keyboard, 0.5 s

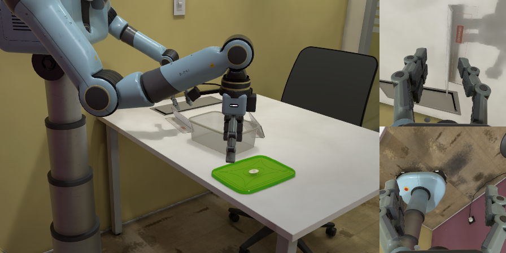R 104 377 854, 0 100 0, -14 0 -99, 104. L -17 537 1713, 27 94 22, -86 34 -37, 45. Camera 647, 1 35 94, 100 -2 0

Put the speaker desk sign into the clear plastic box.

L> a20 f21 w29 k3 l4
